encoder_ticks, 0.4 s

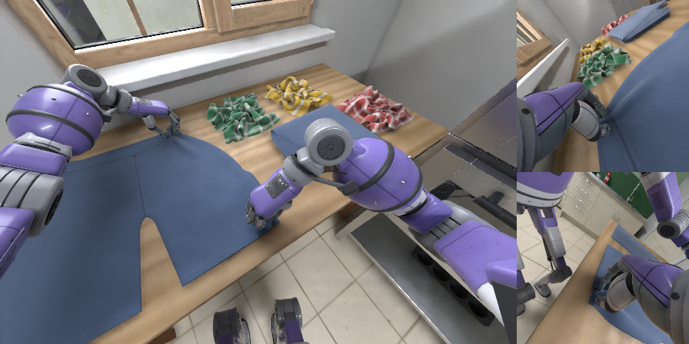R joints 60 39 -38 128 83 -89 -44, 323 -57 815, -1 4 -100, -35 94 4, 13, tips 16 36 123, 20 64 124, 4 65 125, -12 61 122. L joints 93 28 -36 46 80 -77 -62, 667 222 816, 2 -4 -100, -46 89 -5, 14, tips 15 -36 123, 21 -64 124, 4 -66 125, -13 -61 122. Torso joints 345. Base. Head -9 54. Camera 181 -11 1214, 58 -9 -81, -15 -99 0
2730,2487,1610,3506,2997,1033,1543,13,16,36,123,20,64,124,4,65,125,-12,61,122,3110,2367,1635,2572,2954,1174,1344,14,15,-36,123,21,-64,124,4,-66,125,-13,-61,122,345,0,0,2048,1951,2667

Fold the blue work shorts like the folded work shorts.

2729,2484,1605,3506,2991,1034,1545,19,15,31,125,21,64,125,4,64,126,-12,63,122,3107,2371,1636,2571,2954,1173,1341,17,16,-34,123,21,-64,125,4,-64,125,-13,-61,122,345,0,0,2048,1950,2666
